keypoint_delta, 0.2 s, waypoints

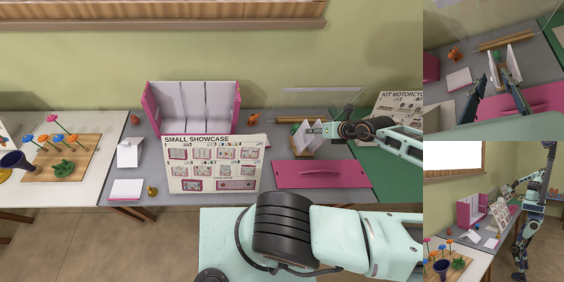R 465 611 462, 0 81 58, 100 -1 1, 40. Base. Camera 811, 0 83 56, 100 0 0

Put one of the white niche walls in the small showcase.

R500517506500501500500501500 B500500500
